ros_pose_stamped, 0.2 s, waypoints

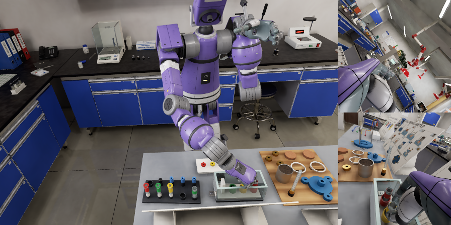R 593 -25 930, -16 20 -97, 70 72 3, 12, tips 16 28 124, 16 64 126, 7 45 63, -10 42 56. L 456 3 1467, 68 -73 7, -73 -68 -4, 96, tips 15 12 123, 21 -106 124, 4 -106 125, -13 -107 122. Base. Camera 1079 -380 1670, -81 13 -58, 20 98 -7
right_pose: {position: {x: 0.5926, y: -0.0248, z: 0.9300}, orientation: {x: -0.370, y: -0.920, z: -0.064, w: 0.113}}
right_gripper: {position: 0.0116}
right_thumb: {thumb_x: 0.0157, thumb_y: 0.0280, thumb_z: 0.1240}
right_index: {index_x: 0.0159, index_y: 0.0644, index_z: 0.1256}
right_middle: {middle_x: 0.0067, middle_y: 0.0449, middle_z: 0.0631}
right_ring: {ring_x: -0.0101, ring_y: 0.0422, ring_z: 0.0560}
left_pose: {position: {x: 0.4561, y: 0.0035, z: 1.4674}, orientation: {x: 0.618, y: -0.285, z: 0.676, w: 0.282}}
left_gripper: {position: 0.0960}
left_thumb: {thumb_x: 0.0151, thumb_y: 0.0120, thumb_z: 0.1231}
left_index: {index_x: 0.0211, index_y: -0.1057, index_z: 0.1242}
left_middle: {middle_x: 0.0040, middle_y: -0.1062, middle_z: 0.1253}
left_ring: {ring_x: -0.0125, ring_y: -0.1069, ring_z: 0.1215}
base: {forward: 0.0000, left: 0.0000, turn_left: 0.000}

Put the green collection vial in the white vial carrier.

right_pose: {position: {x: 0.5926, y: -0.0248, z: 0.9390}, orientation: {x: -0.370, y: -0.920, z: -0.064, w: 0.113}}
right_gripper: {position: 0.0153}
right_thumb: {thumb_x: 0.0157, thumb_y: 0.0250, thumb_z: 0.1240}
right_index: {index_x: 0.0159, index_y: 0.0694, index_z: 0.1256}
right_middle: {middle_x: 0.0067, middle_y: 0.0439, middle_z: 0.0701}
right_ring: {ring_x: -0.0101, ring_y: 0.0412, ring_z: 0.0610}
left_pose: {position: {x: 0.4558, y: 0.0040, z: 1.4680}, orientation: {x: 0.619, y: -0.285, z: 0.676, w: 0.280}}
base: {forward: -0.0001, left: -0.0001, turn_left: 0.000}
